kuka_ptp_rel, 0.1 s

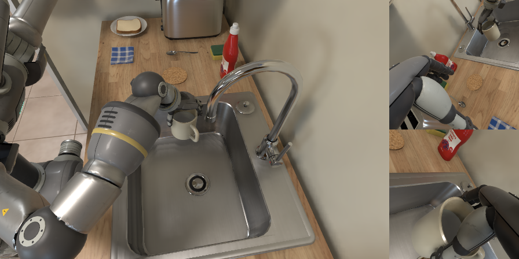R joints 138 42 -88 103 -98 66 -146, 721 -78 1013, 0 0 -100, 85 53 0, 75, tips 13 -6 104, 18 82 105, 4 82 106, -11 78 102, -23 79 90. L joints 158 65 -54 102 113 -113 22, 500 292 1274, 0 0 -100, -87 50 0, 81, tips 13 10 103, 18 -89 104, 3 -89 105, -11 -90 102, -24 -88 86. Torso joints 112. Camera 672 -507 1541, 12 58 -81, 99 -16 3

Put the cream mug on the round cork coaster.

R: PTP_REL {A1 0.19, A2 -3.07, A3 0.30, A4 -1.47, A5 0.15, A6 0.28, A7 0.54}
R: GRIP(60.4)
L: PTP_REL {A1 -0.07, A2 0.05, A3 -0.02, A4 0.01, A5 -0.01, A6 0.04, A7 -0.05}
